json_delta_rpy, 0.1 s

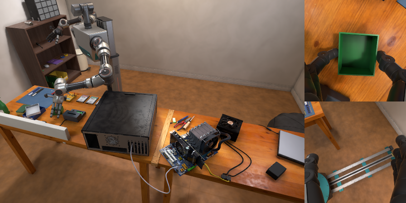R 285 -480 278, 73 15 -66, 22 -97 2, 126, tips 0 -75 145, 23 74 147, 0 74 147, -23 74 147. L 575 381 35, 32 -18 -93, -47 -88 0, 62, tips 0 44 145, 23 -98 133, 0 -35 147, -23 -98 133. Base. Camera 715 1716 944, -51 -62 -60, -77 64 0

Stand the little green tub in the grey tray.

{"left": {"position": {"x": 0.0, "y": 0.0, "z": 1.1}, "grip": 0.35, "thumb": {"thumb_x": 0.0, "thumb_y": -2.4, "thumb_z": -0.5}, "index": {"index_x": 0.0, "index_y": 3.7, "index_z": 3.1}, "middle": {"middle_x": 0.0, "middle_y": 2.0, "middle_z": -0.3}, "ring": {"ring_x": 0.0, "ring_y": 3.7, "ring_z": 3.1}}}
